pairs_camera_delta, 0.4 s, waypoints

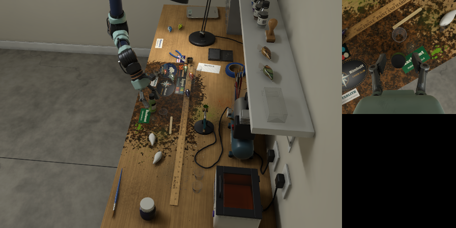R -90 -60 1563, 44 83 35, -58 56 -59, 64. Base. Camera 1088, -1 -73 -69

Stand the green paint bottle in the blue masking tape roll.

position x=+2 y=+6 z=+2 rotation rx=-0.1 ry=+0.1 rz=+0.1 | base forward=+0 left=+0 turn_left=+0.0
